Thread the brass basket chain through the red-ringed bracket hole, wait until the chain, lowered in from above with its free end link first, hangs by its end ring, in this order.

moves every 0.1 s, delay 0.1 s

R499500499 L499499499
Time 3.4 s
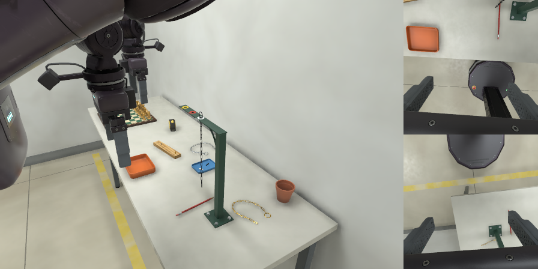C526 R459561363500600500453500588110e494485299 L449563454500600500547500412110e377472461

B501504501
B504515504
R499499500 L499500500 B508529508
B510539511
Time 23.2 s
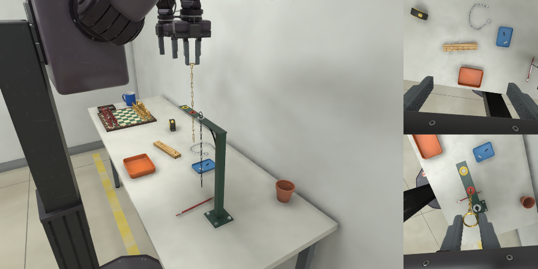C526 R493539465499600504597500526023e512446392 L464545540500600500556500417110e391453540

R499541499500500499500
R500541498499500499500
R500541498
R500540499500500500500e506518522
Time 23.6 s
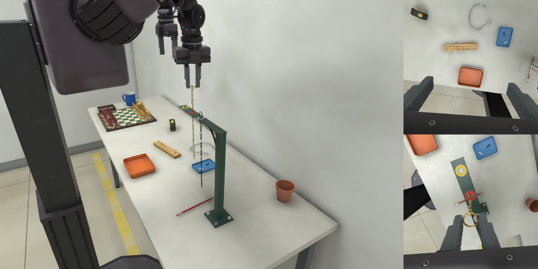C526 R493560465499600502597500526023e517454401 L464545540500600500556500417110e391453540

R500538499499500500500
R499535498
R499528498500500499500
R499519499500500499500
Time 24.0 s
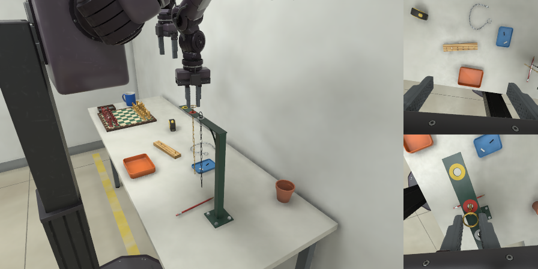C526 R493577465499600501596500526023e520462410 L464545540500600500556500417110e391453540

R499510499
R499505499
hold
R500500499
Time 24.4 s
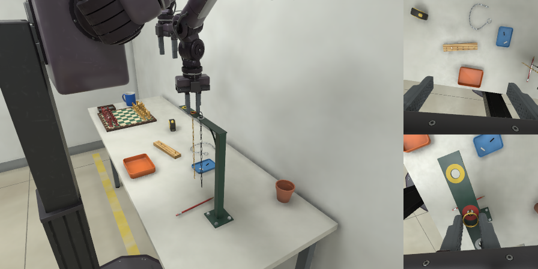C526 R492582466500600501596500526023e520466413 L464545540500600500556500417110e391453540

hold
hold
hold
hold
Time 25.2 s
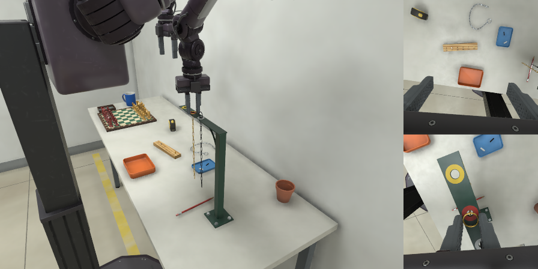C526 R493582466500600501596500526023e520466413 L464545540500600500556500417110e391453540

hold
hold
hold
R500500498500500500514
R500500498500500500513
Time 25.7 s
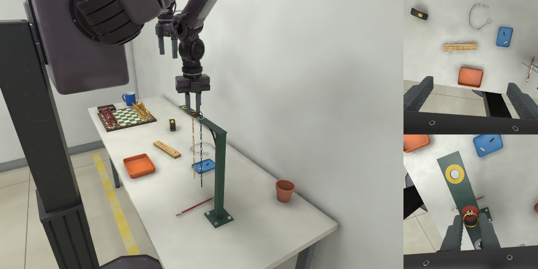C526 R493582466500600501596500526023e520466413 L464545540500600500556500417110e391453540

R499499498
hold
hold
R500496499
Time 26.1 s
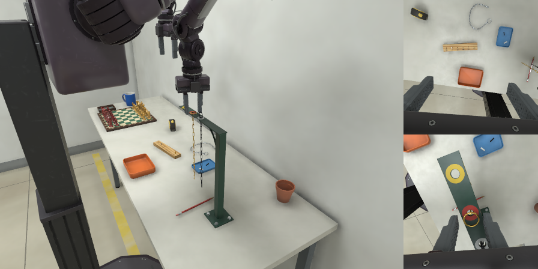C526 R493582466500600501596500526036e520466413 L464545540500600500556500417110e391453540

R500491499
R500482498
R499474498500500500540
R496467496500500500540
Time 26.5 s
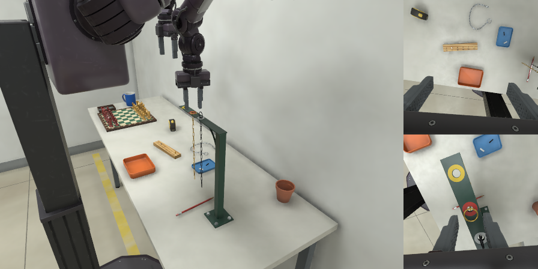C526 R493576466500600501596500526036e520464411 L464545540500600500556500417110e391453540

R491462494500500500540e492478484
R484460490500500500540e490477483
R477461486500500500540
R474467484500500500540
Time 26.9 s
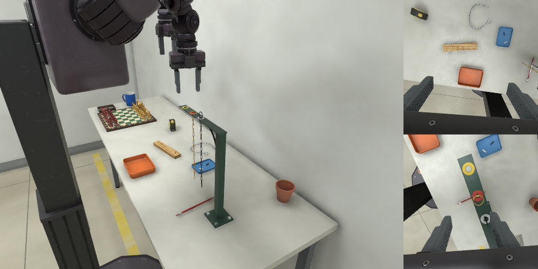C526 R487559463500600501596500526063e516454404 L464545540500600500556500417110e391453540

R475475485499500500539
R481485488
R489492492
R495496496
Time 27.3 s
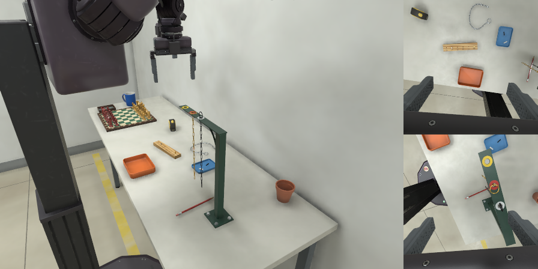C526 R478550458501600500596499526110e513449399 L464545540500600500556500417110e391453540

R498499498
hold
hold
hold
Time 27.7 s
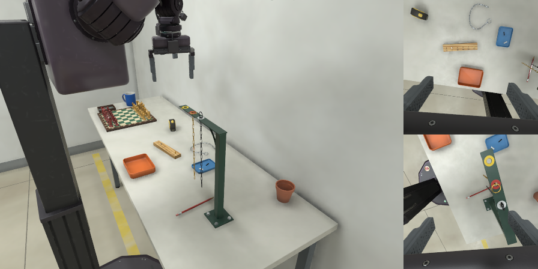C526 R477549458500600500596500526110e513448398 L464545540500600500556500417110e391453540

hold
hold
R499500499
hold
hold
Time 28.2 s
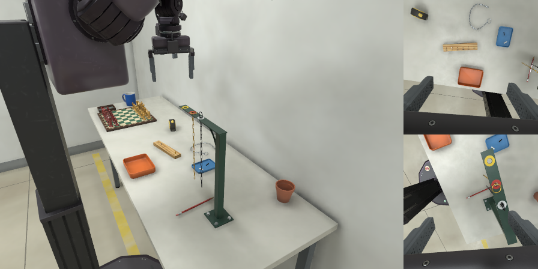C526 R477549458500600500596500526110e513449399 L464545540500600500556500417110e391453540

hold
hold
hold
hold
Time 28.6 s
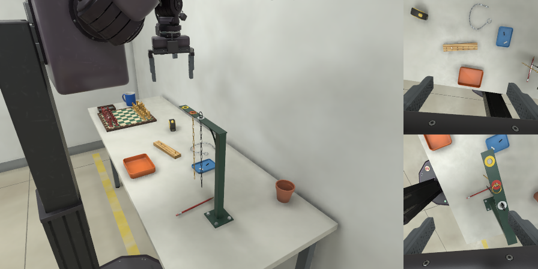C526 R477549458500600500596500526110e513449399 L464545540500600500556500417110e391453540

hold
hold
hold
hold
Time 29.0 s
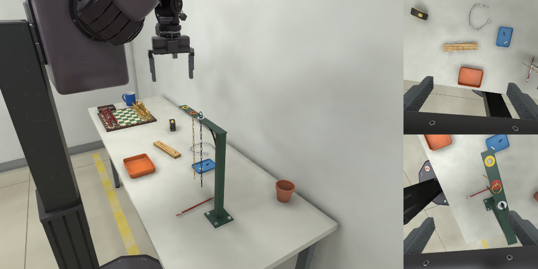C526 R477549458500600500596500526110e513449399 L464545540500600500556500417110e391453540

hold
hold
hold
hold
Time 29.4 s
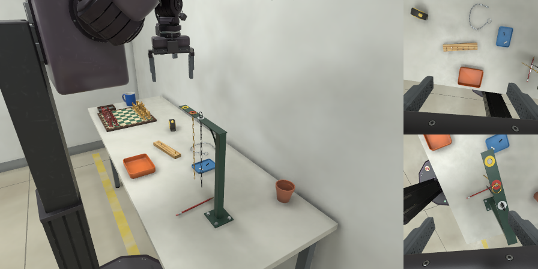C526 R477549458500600500596500526110e513449399 L464545540500600500556500417110e391453540

hold
hold
hold
hold
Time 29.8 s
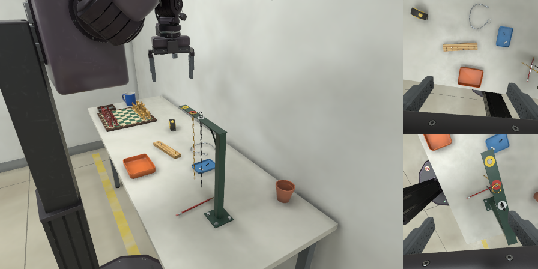C526 R477549458500600500596500526110e513449399 L464545540500600500556500417110e391453540

done
